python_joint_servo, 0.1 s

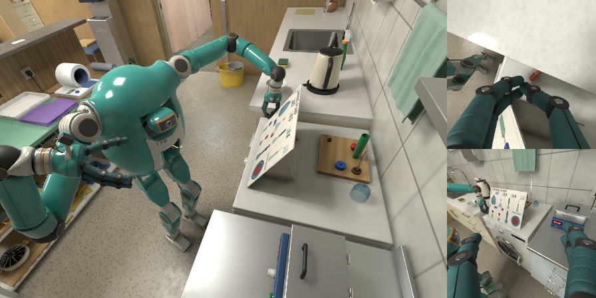R joints 28 55 47 131 -69 93 -87, 330 -278 372, 54 76 -37, 80 -60 -6, 126, tips 0 -75 146, 12 74 147, -12 74 147. L joints 51 94 -57 95 -80 76 50, 382 493 41, -8 -6 -100, 80 59 -10, 0, tips 0 5 145, 12 -4 146, -12 -3 147. Torso joints 479. Base. Camera 788 -442 777, -45 56 -70, 82 57 -7
right.servo_j([0.494, 0.952, 0.826, 2.283, -1.202, 1.626, -1.521])
right.gripper.move(0.126)
right.move_thumb(0.000, -0.075, 0.146)
right.move_index(0.012, 0.074, 0.147)
right.move_middle(-0.012, 0.074, 0.147)
left.servo_j([0.896, 1.642, -0.995, 1.659, -1.393, 1.331, 0.875])
left.gripper.move(0.000)
left.move_thumb(0.000, 0.005, 0.145)
left.move_index(0.012, -0.004, 0.146)
left.move_middle(-0.012, -0.003, 0.147)
torso.move(0.479)
base.move(0.000, 0.000, 0.000)

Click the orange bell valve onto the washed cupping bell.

left.servo_j([0.895, 1.643, -0.994, 1.663, -1.403, 1.323, 0.871])
left.move_middle(-0.012, -0.003, 0.146)
